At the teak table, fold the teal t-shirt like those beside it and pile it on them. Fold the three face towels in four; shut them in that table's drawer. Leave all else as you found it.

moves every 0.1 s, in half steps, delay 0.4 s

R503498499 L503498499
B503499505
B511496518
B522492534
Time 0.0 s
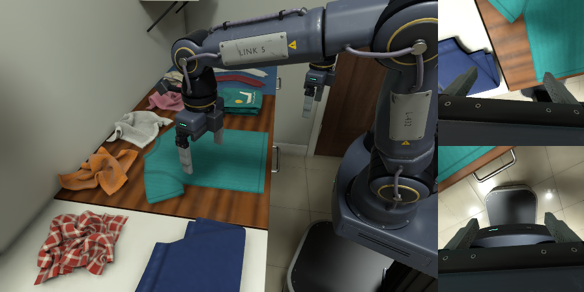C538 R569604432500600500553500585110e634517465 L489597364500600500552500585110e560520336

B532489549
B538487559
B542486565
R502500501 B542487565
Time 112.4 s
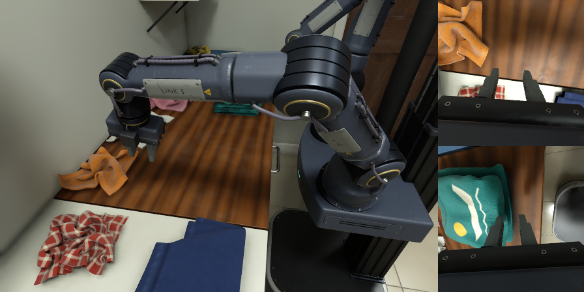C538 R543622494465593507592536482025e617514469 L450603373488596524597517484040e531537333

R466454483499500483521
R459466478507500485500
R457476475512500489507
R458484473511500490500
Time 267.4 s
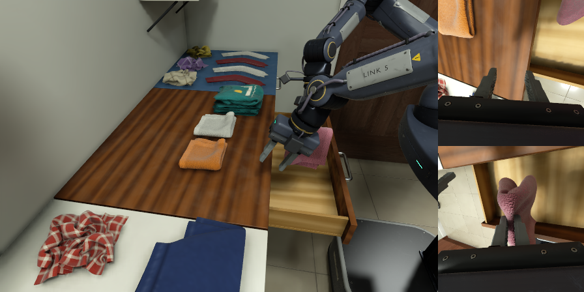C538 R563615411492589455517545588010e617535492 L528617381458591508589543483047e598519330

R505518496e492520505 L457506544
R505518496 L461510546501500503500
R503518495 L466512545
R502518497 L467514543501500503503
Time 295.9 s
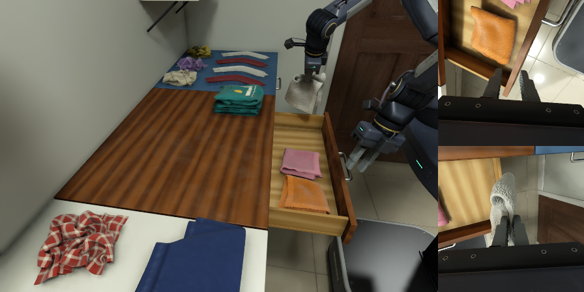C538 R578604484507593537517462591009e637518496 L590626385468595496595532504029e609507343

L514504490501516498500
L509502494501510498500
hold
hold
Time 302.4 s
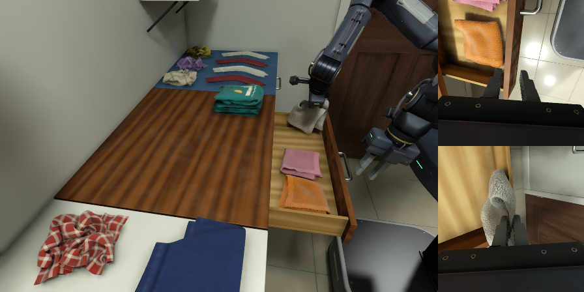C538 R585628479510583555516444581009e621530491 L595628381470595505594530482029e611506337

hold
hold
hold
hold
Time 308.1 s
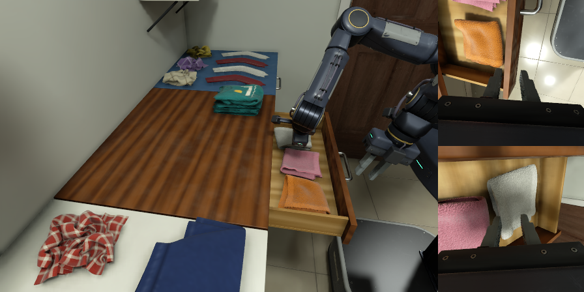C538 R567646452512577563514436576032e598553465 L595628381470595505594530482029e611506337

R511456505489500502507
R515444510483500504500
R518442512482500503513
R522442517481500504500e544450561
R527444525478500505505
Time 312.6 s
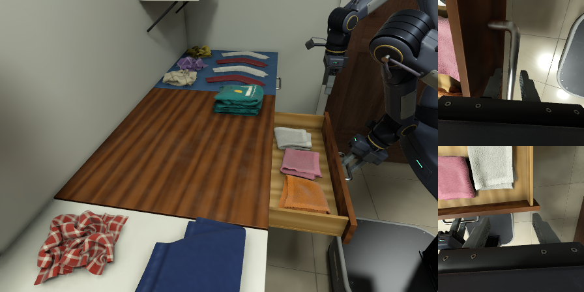C538 R594609476499600500519500598070e658516506 L604660422455589509588545484029e594543394

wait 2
L493498500
L483498501501500503500
L466498504
L452498507501500506500
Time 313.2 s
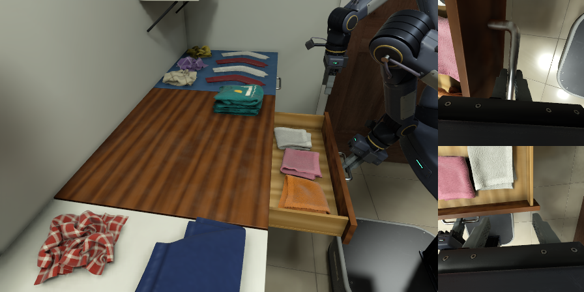C538 R594609476499600500519500598070e658516506 L604660422455589508588545483012e594543394

L444498509502500508500
L436498511502500511500
L428498513502500511500
L425498513502500511500
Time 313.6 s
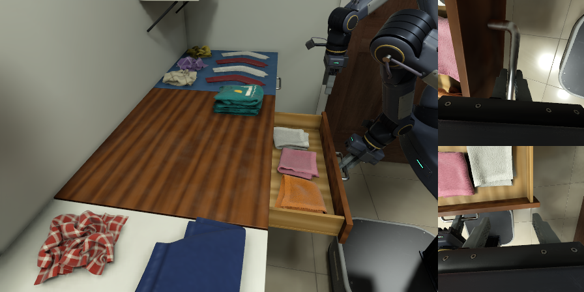C538 R594609476499600500519500598070e658516506 L600660422455589508588545483012e594542392

L422496514502500511500
L422496514502500511500
L418496516502500511500
L421496516502500511500
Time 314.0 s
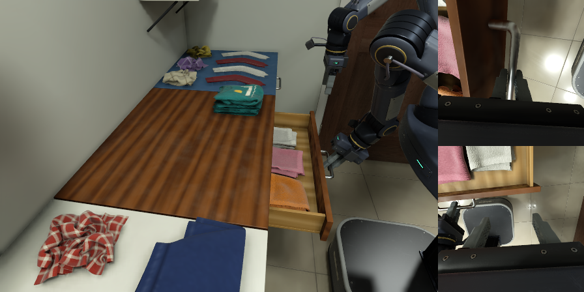C538 R594609476499600500519500598070e658517506 L588660425451587509585550484012e592542389

L424496515502500511500
L425496516502500511500
L431496515503500509500
L436496514502500508500
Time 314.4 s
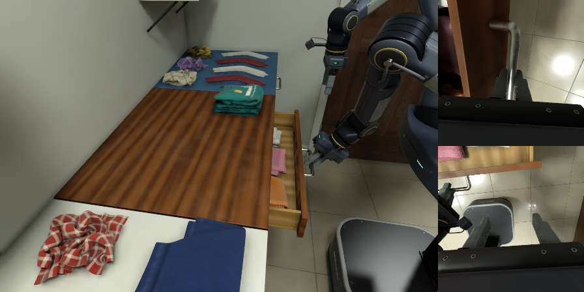C538 R594609476499600500519500598070e658517506 L572660427446583510582555484012e590543387

L445496512502500508500
L452496512502500508500
L460496510
L467496510501502506500
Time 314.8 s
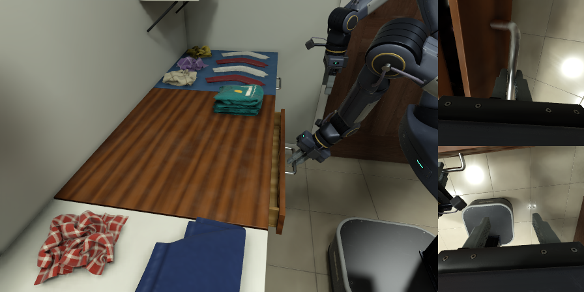C538 R594609476499600500519500598070e658517506 L557660430441580511579560485012e588545385

L481496507
L490496505502502504500
hold
hold
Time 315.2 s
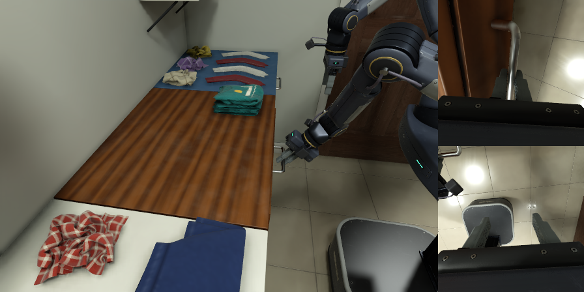C538 R594609476499600500519500598070e658516506 L549660432439578511577562485012e587547385

L488496504
L481496504
L480496506502500504500
L483496504
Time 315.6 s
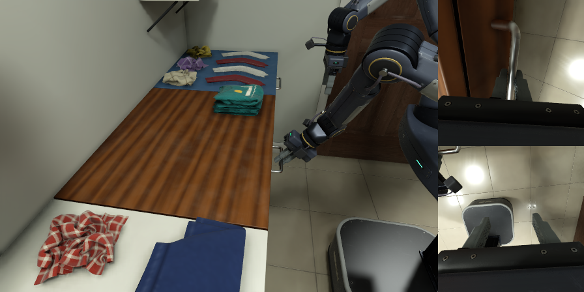C538 R594609476499600500519500598070e658516506 L548660432438578511576563485012e587547385

L486496503
L488498504
hold
hold
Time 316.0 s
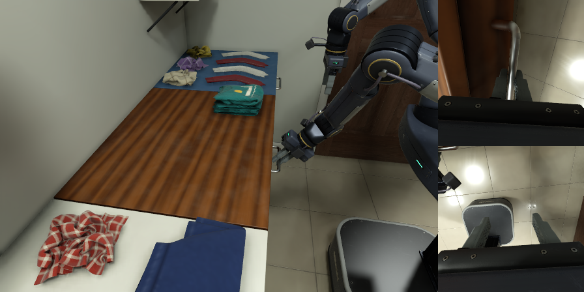C538 R594609476499600500519500598070e658516506 L545660432438577511576563486012e587548385

L494496501
L500496500501500503515
L502496501
hold
L503498499
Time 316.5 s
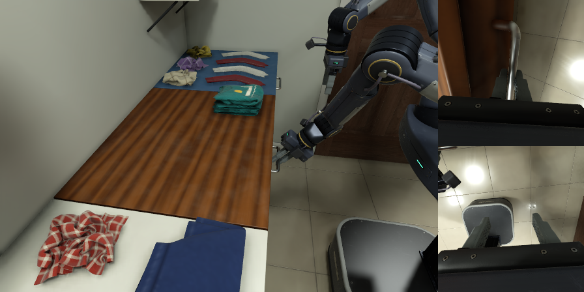C538 R594609476499600500519500598070e658517506 L545660432438577511576563486012e587548385

L504498498
L509488497
L519476496
L530464493
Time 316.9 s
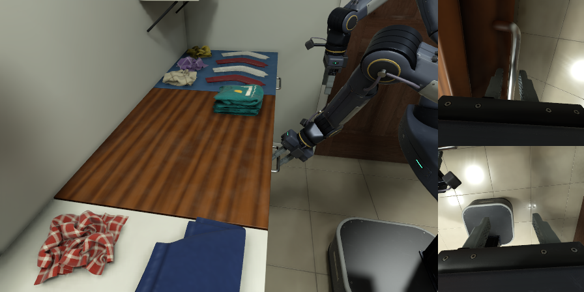C538 R594609476500600500519500598070e658516506 L545660433437577511575564486027e587548385

L538456489501502498506
L535456479500500496500
L528462471499500494513
L528462463498500492500
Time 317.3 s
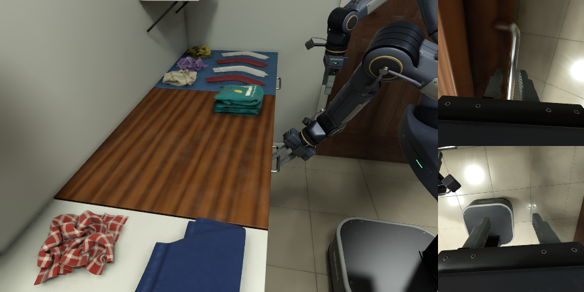C538 R594609476500600500519500598070e658516506 L547657432437577511575564486027e588545385

L533458457498500489511
L531456451498500489500
L530454446497500486506
L528454442497500486500
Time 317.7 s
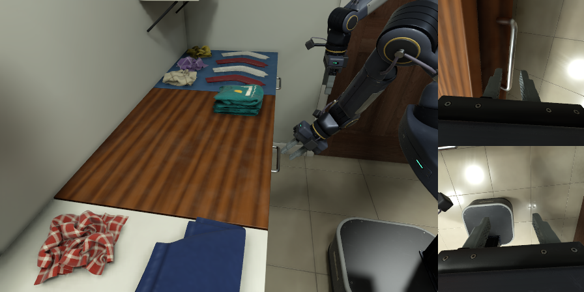C538 R594609476500600500519500598070e658516506 L554648428439578512577562485036e590536381

L525454440497500486505
L521454430496500483500
L520456425496500483505
L518460424496498483500
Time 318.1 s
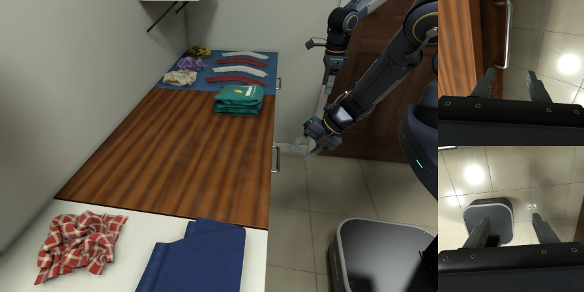C538 R594609476500600500519500598070e658516506 L561639418446584510582555484053e595523370

L515460422496498483506e535470416
L513462425496500483500
L512462422496502483500
L512464427498502484500
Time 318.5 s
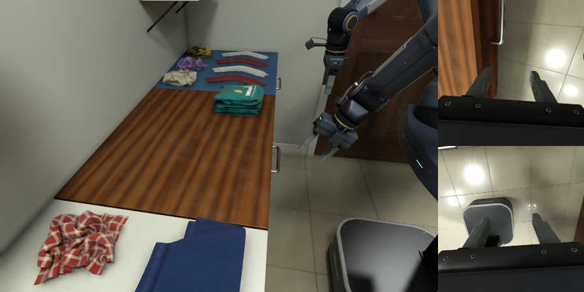C538 R594609476500600500519500598070e658516506 L566629403456589508588545483063e602512355

L511468428497500486500
L509472434495500485500
L507474438495500485500
L505478444499500487500
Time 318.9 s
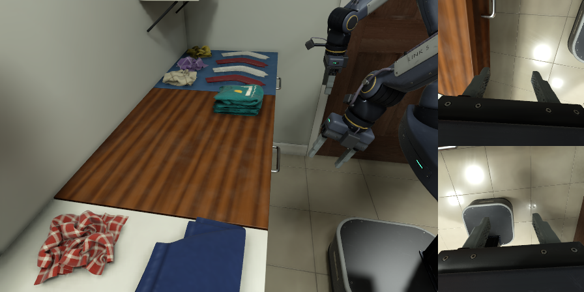C538 R594609476500600500519500598070e658517506 L569620387468594506593533482069e611506337

L504482453499500490500
L504488472
L503496492498500499500
hold
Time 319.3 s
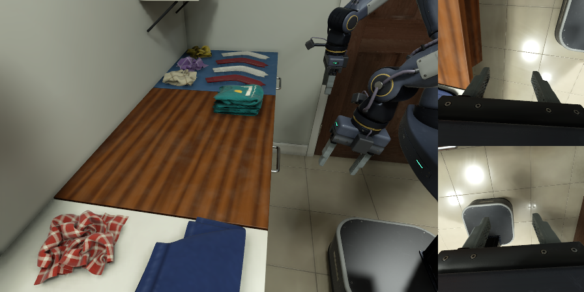C538 R594609476500600500519500598070e658517506 L570614372478598504596522482069e620503325

hold
hold
hold
hold
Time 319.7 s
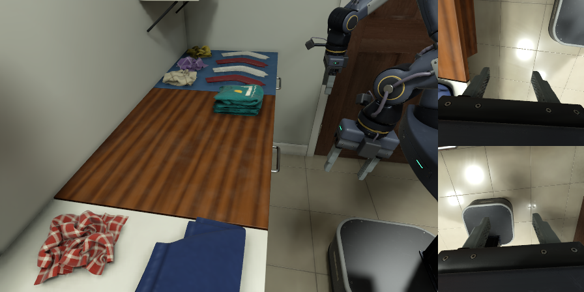C538 R594609476499600501519500598070e658517506 L571611365483598503597517482069e624502322

hold
hold
hold
hold
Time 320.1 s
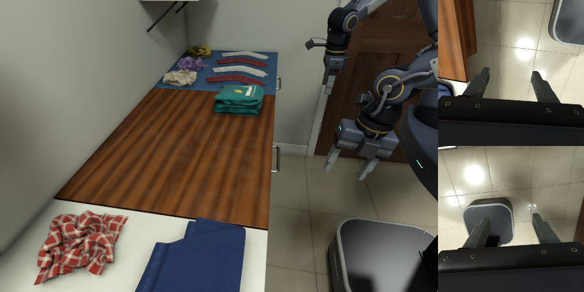C538 R594609476500600501519500598070e658517506 L571611365483598503597517482069e624503322

hold
hold
hold
hold
